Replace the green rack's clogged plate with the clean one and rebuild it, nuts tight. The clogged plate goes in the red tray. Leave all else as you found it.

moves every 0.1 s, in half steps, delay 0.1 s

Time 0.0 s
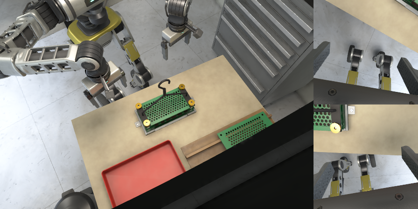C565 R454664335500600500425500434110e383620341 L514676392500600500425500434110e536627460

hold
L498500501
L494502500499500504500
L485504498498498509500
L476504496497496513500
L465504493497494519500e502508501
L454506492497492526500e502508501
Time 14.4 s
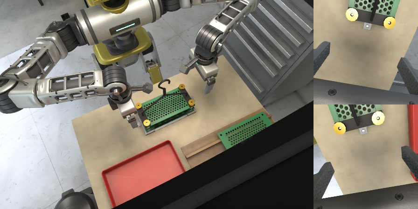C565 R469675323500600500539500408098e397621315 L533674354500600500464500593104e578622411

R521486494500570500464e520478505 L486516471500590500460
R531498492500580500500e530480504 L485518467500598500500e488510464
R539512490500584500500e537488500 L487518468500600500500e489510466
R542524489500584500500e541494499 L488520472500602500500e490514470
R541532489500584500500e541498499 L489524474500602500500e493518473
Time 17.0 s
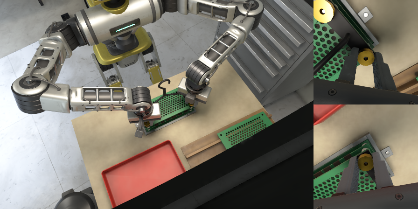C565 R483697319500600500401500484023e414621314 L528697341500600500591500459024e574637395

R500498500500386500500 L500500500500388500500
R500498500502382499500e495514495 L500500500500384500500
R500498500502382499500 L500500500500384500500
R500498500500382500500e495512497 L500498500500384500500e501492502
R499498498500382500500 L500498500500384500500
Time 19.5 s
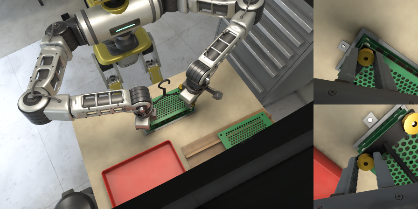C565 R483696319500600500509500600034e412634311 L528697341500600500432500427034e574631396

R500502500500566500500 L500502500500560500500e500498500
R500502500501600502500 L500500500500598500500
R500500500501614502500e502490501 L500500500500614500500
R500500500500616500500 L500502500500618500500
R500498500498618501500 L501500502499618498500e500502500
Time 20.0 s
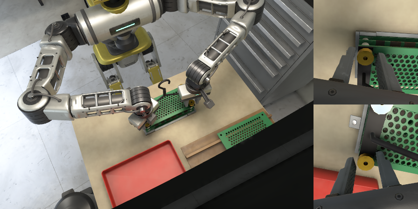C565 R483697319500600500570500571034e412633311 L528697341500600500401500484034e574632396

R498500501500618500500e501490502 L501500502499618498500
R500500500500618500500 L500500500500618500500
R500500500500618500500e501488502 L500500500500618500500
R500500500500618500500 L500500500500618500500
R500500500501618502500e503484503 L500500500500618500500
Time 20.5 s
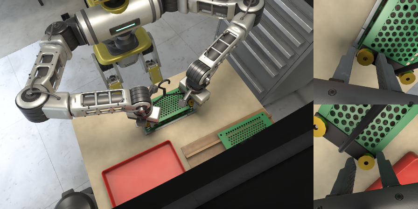C565 R483696319500600500595500468034e412630311 L528697341500600500442500582034e574634396

R500500500501618502500 L502500499499618498500
R500498500500618500500 L502500499499618498500e500500500
R500500500500618500500 L500500500500618500500
R500500500500618500500e503486503 L498500501500618500500
R500500500500618500500 L500500500500618500500
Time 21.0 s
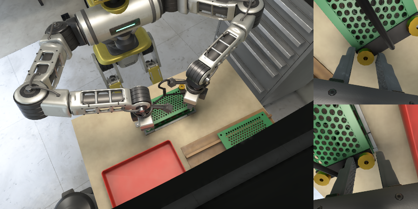C565 R483696319500600500513500401034e413627312 L528697341500600500548500588034e574635395

R500500500500618500500 L500498500500618500500e500500500
R500500500500618500500 L500500500500616500500
R500500500500618500500e503482505 L500500500500618500500
R500500500500618500500 L500500500500618500500
R500500500500610500500 L500500500500610500500
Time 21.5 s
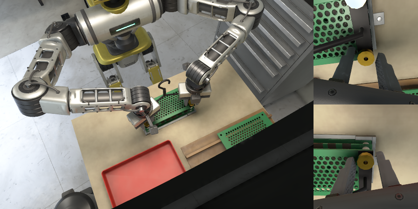C565 R483696319500600500416500445034e413623313 L528697341500600500600500495034e574637395

R500500500500568500500 L500500500500568500500
L500500500500524500500
hold
R500500500500500500500
hold
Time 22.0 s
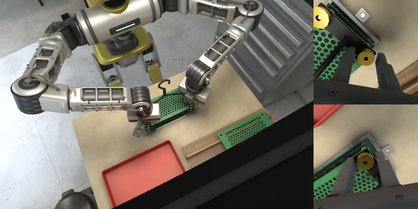C565 R483696319500600500400500495034e414621314 L528697341500600500584500445034e575638395

hold
R500500500500488500466e502496501 L500500500500492500466e500492500
R500500500500470500500 L500500500500476500500
R500500500500434500500 L500500500500440500500
R500500500500400500500e497512497 L500500500500402500500
R500500500500386500500 L500500500500386500500
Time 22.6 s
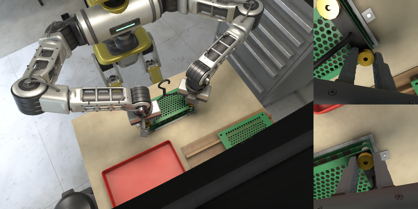C565 R483696319500600500409500459024e413622313 L528697341500600500597500475024e574637395

R500500500500382500500 L500500500500382500500e498490499
R500500500500382500500 L502500499500382500500
R501500502500382500500e497512497 L502500499500382500500
R501500502500382500500 L502500499500382500500
R501500502500382500500e499510498 L502500499500382500500e500494500
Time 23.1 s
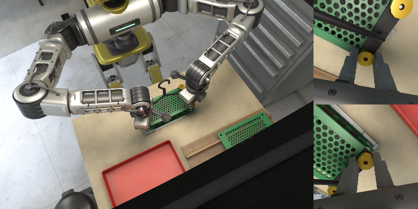C565 R483696319500600500496500400024e413626312 L527697341500600500565500576024e574636395

R500500500500382500500 L502500499500382500500
R500500500500382500500 L502500499500382500500
R500500500500382500500e499508498 L502500499500382500500e498490501
R500500500500382500500 L502500501500382500500
R501500502500382500500 L502500501502382499500
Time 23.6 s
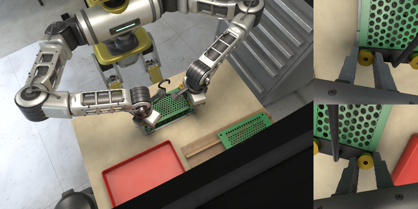C565 R483696319500600500588500452024e412629312 L527697341500600500460500592024e574634396

R500500500500382500500e498508499 L502500501502382499500e498492499
R500500500500382500500 L501500502500380500500
R500500500500382500500 L501500502500380500500
R498500501500382500500e498506499 L501500502500382500500e498490501
R498500501500382500500 L501500502500384500500
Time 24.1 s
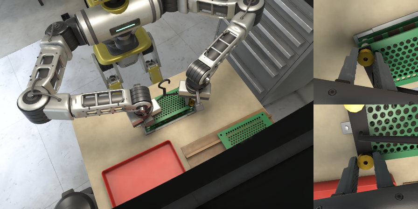C565 R483696319500600500581500558024e412632311 L528697341500600499400500504024e574633396

R498500501500382500500 L500500500500382500500
R498500501500390500500e499506498 L500500500501390502500e495492497
R498500501500432500500 L500500500501432502500
R498500501500476500500 L498500501500476500500
hold
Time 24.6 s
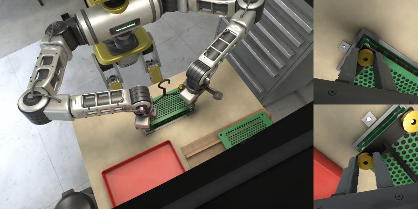C565 R483696320501600500509500600024e412634311 L528697341500600500432500427024e573630395

hold
R500500500501512502510 L500500500500508500510
R500500500501530502500 L500500500500524500500
R500500500500566500500 L500500500500562500500
R500500500500600500500e501488502 L500500500500598500500
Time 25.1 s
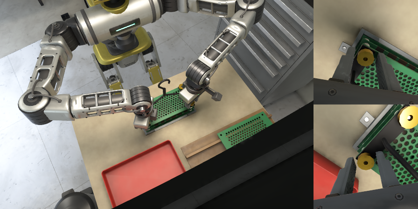C565 R483696320500600500525500597034e412634311 L528696341500600500422500437034e573631395

R500500500500614500500 L500500500500614500500
R500498500500618500500 L500500500500616500500e499506498
R500500500500618500500 L500500500500618500500
R500500500500618500500e501490502 L500498500500618500500
R500500500500618500500 L500500500500618500500e500502500
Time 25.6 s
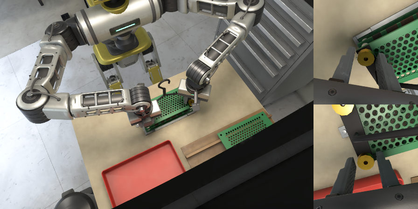C565 R483696319500600500597500523034e412632311 L528696341500600500408500539034e574633396

R500500500500618500500 L500500500500618500500
R500500500500618500500e501488502 L500500500500618500500
R500500500501618502500 L500502500500618500500
R500500500501618502500 L500500500499618498500
R500500500500618500500e503486503 L500500500499618498500e500502500
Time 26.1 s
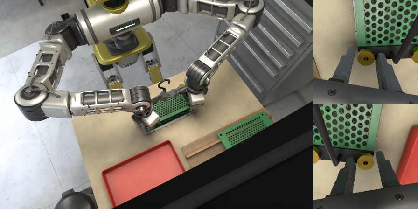C565 R483696320500600500563500423034e412629312 L528696341500600500495500600034e574635395

R500500500500618500500 L500500500500618500500
R500500500500616500500 L500500500500618500500
R500500500500618500500e503484503 L500500500500618500500e498502501
R500500500500618500500 L500500500500618500500
R500498500500618500500 L500500500500618500500
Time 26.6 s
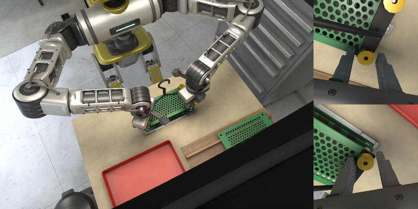C565 R483696319500600500458500409034e413625312 L528696341500600500587500549034e574636395

R500500500500618500500e505484505 L500500500500618500500e500502500
R500500500500618500500 L500500500500616500500
R500500500500610500500 L500500500500608500500
R500500500500568500500 L500500500500568500500
R500500500500524500500 L500500500500524500500
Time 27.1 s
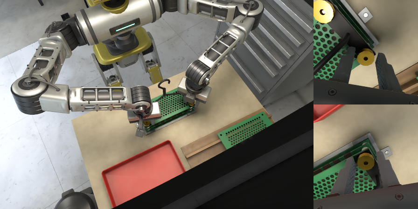C565 R483696319500600500400500491034e414622314 L528697341500600500586500449034e574637395

L500500500500504500500
hold
R500500500500496500466e501494502 L500500500500498500465
R500500500500488500500e502496501 L500500500500492500500
R500500500500472500500 L500500500500478500500
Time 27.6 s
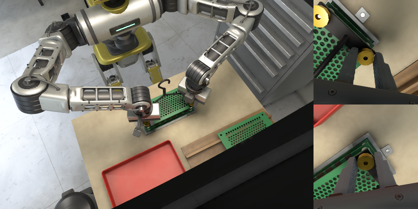C565 R483696319500600500400500493025e414621314 L528696341500600500584500446024e574638395

R500500500500434500500 L502500499500440500500e501492502
R500500500500400500500 L500500500500402500500
R500500500500386500500e499514496 L500500500500384500500
R500500500500382500500 L500500500500382500500
R500500500500382500500 L500500500500382500500e501492502
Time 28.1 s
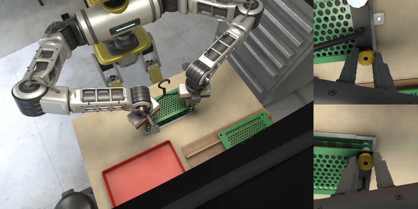C565 R483696320500600500435500424025e413624313 L528696341500600500598500520023e574637395

R500500500500382500500 L500500500500382500500
R500500500500382500500e499510498 L500500500500382500500
R500500500500382500500 L500500500500382500500
R499500498500382500500 L500500500500382500500e501492502
R499500498500382500500 L500500500500382500500
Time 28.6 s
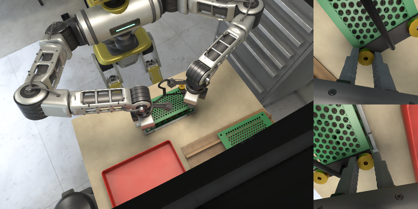C565 R483696320500600500539500408025e412628312 L528696341500600500525500597023e574636395

R499500498500382500500e499508498 L500500500500382500500
R500500500500382500500 L500500500500382500500
R500500500500382500500 L500500500500382500500e498488501
R500500500500382500500e498508499 L500500500500382500500
R500500500500382500500 L500500500500382500500
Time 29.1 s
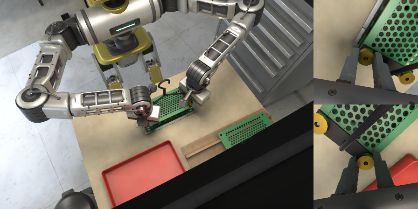C565 R483696320500600500600500495025e412631311 L528696341500600500424500565023e574633395

R500500500500382500500e498506499 L500500500500382500500
R500500500500382500500 L500500500500382500500
R500500500500382500500 L500500500500382500500
R500500500500382500500e499506498 L502500499500382500500e496488499
R500500500500390500500 L502500499500390500500
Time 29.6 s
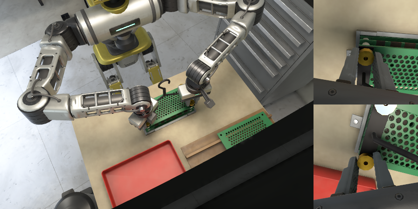C565 R483696320500600500548500588025e412633311 L528696341500600500408500461023e574632396

R500500500500432500500 L502500499500432500500
R500500500500476500500 L502500499500476500500
hold
hold
R500500500500512500510 L502500499500508500511
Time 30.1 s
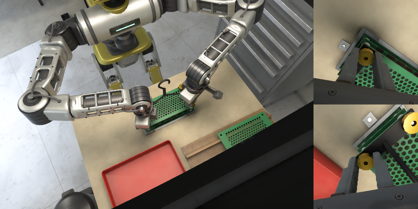C565 R483696319500600500509500600025e412634311 L528696341500600500432500427023e574630396

R500500500500530500500 L502500499500522500500
R500500500500566500500e502492501 L500500500500560500500
R500500500500600500500 L500500500500598500500
R500500500500614500500e501490502 L500500500500616500500
R500500500500616500500 L500500500500618500500e499504498
